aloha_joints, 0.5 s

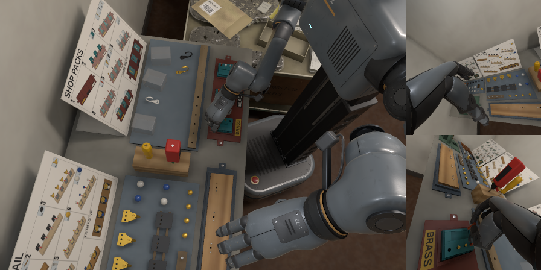R joints -17 21 -47 113 -12 -48 23, 372 -33 51, 5 4 -100, 88 48 6, 0, tips 17 36 107, 25 53 109, 6 44 67, -13 41 60. L joints 21 87 13 124 84 -91 39, 500 347 558, 0 0 -100, -100 0 0, 96, tips 17 13 122, 29 -106 123, 6 -107 125, -18 -107 121. Torso joints 813. Base. Camera 628 347 1097, -17 -32 -93, -94 34 6
[0.370, 1.520, 0.235, 2.163, 1.460, -1.580, 0.677, 1.00, 0.017, 0.013, 0.122, 0.029, -0.106, 0.123, 0.006, -0.107, 0.125, -0.018, -0.107, 0.121, -0.294, 0.364, -0.823, 1.966, -0.205, -0.833, 0.395, 0.00, 0.017, 0.036, 0.107, 0.025, 0.053, 0.109, 0.006, 0.044, 0.067, -0.013, 0.041, 0.060, 0.813, 0.000, 0.000, 0.000]

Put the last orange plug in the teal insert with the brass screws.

[0.370, 1.520, 0.234, 2.162, 1.459, -1.579, 0.677, 1.00, 0.017, 0.013, 0.122, 0.029, -0.106, 0.123, 0.006, -0.107, 0.125, -0.018, -0.107, 0.121, -0.477, 0.424, -0.841, 2.037, -0.322, -0.718, 0.420, 0.00, 0.018, 0.039, 0.106, 0.025, 0.051, 0.108, 0.006, 0.044, 0.067, -0.013, 0.041, 0.060, 0.813, 0.000, 0.000, 0.000]
